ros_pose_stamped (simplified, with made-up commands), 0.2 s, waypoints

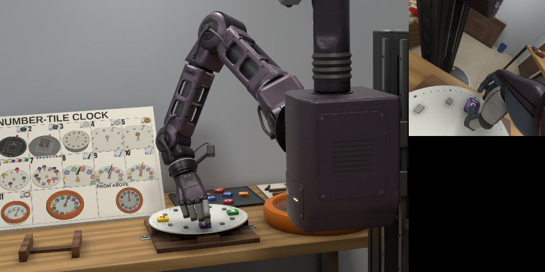R 237 -329 830, -22 -6 -97, -7 100 -4, 18, tips 14 18 91, 14 61 92, 5 36 59, -8 35 52, -18 34 47. Base. Camera 391 1105 1276, -11 -98 -17, -99 12 -4
pose: {position: {x: 0.2366, y: -0.3286, z: 0.8302}, orientation: {x: 0.030, y: -0.993, z: 0.025, w: 0.113}}
gripper: {position: 0.0184}
thumb: {thumb_x: 0.0143, thumb_y: 0.0175, thumb_z: 0.0907}
index: {index_x: 0.0139, index_y: 0.0606, index_z: 0.0916}
middle: {middle_x: 0.0054, middle_y: 0.0364, middle_z: 0.0595}
ring: {ring_x: -0.0082, ring_y: 0.0345, ring_z: 0.0518}
little: {little_x: -0.0180, little_y: 0.0340, little_z: 0.0468}
base: {forward: 0.0000, left: 0.0000, turn_left: 0.000}

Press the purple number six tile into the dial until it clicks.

pose: {position: {x: 0.2362, y: -0.3189, z: 0.8260}, orientation: {x: 0.030, y: -0.993, z: 0.025, w: 0.113}}
gripper: {position: 0.0186}
thumb: {thumb_x: 0.0139, thumb_y: 0.0173, thumb_z: 0.0911}
index: {index_x: 0.0133, index_y: 0.0600, index_z: 0.0917}
middle: {middle_x: 0.0054, middle_y: 0.0366, middle_z: 0.0610}
ring: {ring_x: -0.0082, ring_y: 0.0332, ring_z: 0.0537}
little: {little_x: -0.0179, little_y: 0.0337, little_z: 0.0480}
base: {forward: 0.0000, left: -0.0001, turn_left: 0.000}
